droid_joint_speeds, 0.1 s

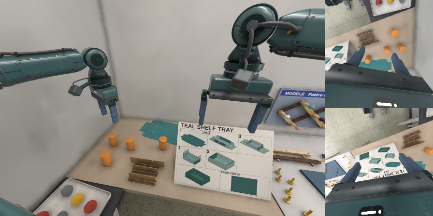R joints 124 23 -95 92 -58 98 -110, 412 -61 1268, 0 0 -100, 0 100 0, 110. L joints 136 59 -123 99 111 -94 9, 444 337 1207, 4 1 -100, 42 91 3, 76. Torso joints 488. Base. Head 16 27. Camera 117 26 1446, 85 25 -45, 28 -96 0

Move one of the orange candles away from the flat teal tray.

[0.00, -0.01, 0.00, -0.01, 0.00, 0.00, -0.01, 0.00, -0.49, -0.36, 0.05, -0.17, -0.21, 0.53, -1.34, 0.32, -0.001, 0.000, 0.000, 0.00, 0.00, 0.00]
